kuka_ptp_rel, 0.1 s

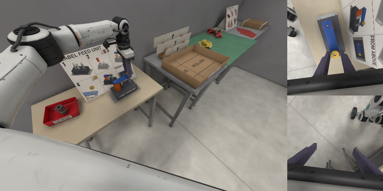R joints 148 -6 115 98 33 75 110, 334 -496 342, 0 0 -100, 0 100 0, 128. L joints 94 27 -97 55 -84 87 165, 610 241 150, 0 0 -100, 68 73 0, 35. Torso joints 381. Camera 144 19 544, 61 15 -78, 24 -97 0

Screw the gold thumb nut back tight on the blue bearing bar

L: PTP_REL {A1 0.02, A2 0.06, A3 -0.01, A4 0.21, A5 -0.03, A6 -0.02, A7 0.32}
